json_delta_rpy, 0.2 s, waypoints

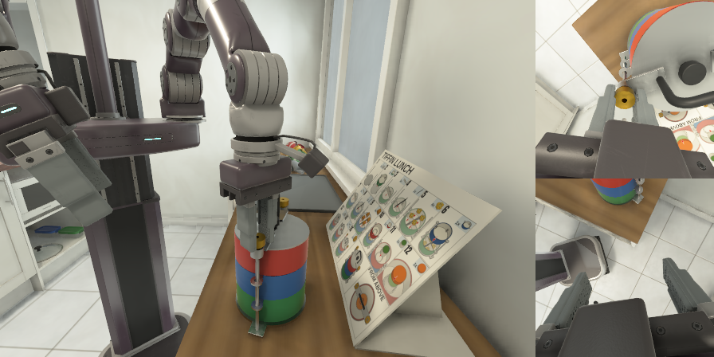R 478 -72 1142, 3 39 -92, 100 -9 0, 94. L 556 115 1054, 0 1 -100, -8 100 1, 25. Base. Camera 820 -72 1250, -75 59 -30, 61 79 1

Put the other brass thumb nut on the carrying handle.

{"right": {"position": {"x": 0.3, "y": 0.1, "z": -0.2}, "rotation": {"roll": -0.1, "pitch": 0.2, "yaw": 0.1}}, "left": {"position": {"x": -0.2, "y": 0.4, "z": 0.2}, "rotation": {"roll": 0.0, "pitch": 0.1, "yaw": 0.3}, "grip": 0.32}, "base": {"forward": -0.3, "left": 0.3, "turn_left": 0.0}}
